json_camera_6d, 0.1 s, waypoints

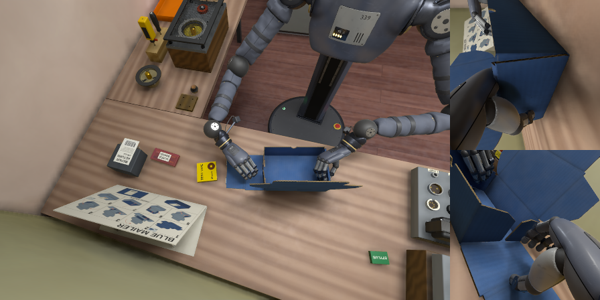R 100 76 934, 43 66 61, 52 37 -77, 55, tips 15 13 124, 21 83 126, 4 83 125, -12 84 122, -28 86 109. L 393 105 881, 0 95 30, 99 3 -10, 10, tips 15 -37 123, 21 -61 124, 4 -62 124, -12 -60 121, -28 -62 110. Base. Camera 929, -11 -39 -91
{"right": {"position": [0.100, 0.076, 0.934], "rotation": [0.738, -0.648, 0.187, 0.522, 0.374, -0.767], "gripper": 0.055, "thumb": [0.015, 0.013, 0.124], "index": [0.021, 0.083, 0.126], "middle": [0.004, 0.083, 0.125], "ring": [-0.012, 0.084, 0.122], "little": [-0.028, 0.086, 0.109]}, "left": {"position": [0.393, 0.105, 0.881], "rotation": [0.108, -0.300, 0.948, 0.994, 0.034, -0.102], "gripper": 0.010, "thumb": [0.015, -0.037, 0.123], "index": [0.021, -0.061, 0.124], "middle": [0.004, -0.062, 0.124], "ring": [-0.012, -0.060, 0.121], "little": [-0.028, -0.062, 0.110]}, "base": [0.000, 0.000, 0.000]}

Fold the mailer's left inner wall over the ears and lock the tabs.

{"right": {"position": [0.101, 0.081, 0.944], "rotation": [0.743, -0.646, 0.178, 0.513, 0.378, -0.771], "gripper": 0.067, "thumb": [0.013, 0.001, 0.124], "index": [0.021, 0.083, 0.126], "middle": [0.004, 0.083, 0.125], "ring": [-0.012, 0.084, 0.122], "little": [-0.028, 0.086, 0.109]}, "left": {"position": [0.391, 0.109, 0.884], "rotation": [0.115, -0.296, 0.948, 0.993, 0.035, -0.109], "gripper": 0.000, "thumb": [0.017, -0.049, 0.119], "index": [0.020, -0.057, 0.124], "middle": [0.004, -0.061, 0.124], "ring": [-0.012, -0.060, 0.121], "little": [-0.028, -0.062, 0.110]}, "base": [0.000, 0.000, 0.000]}
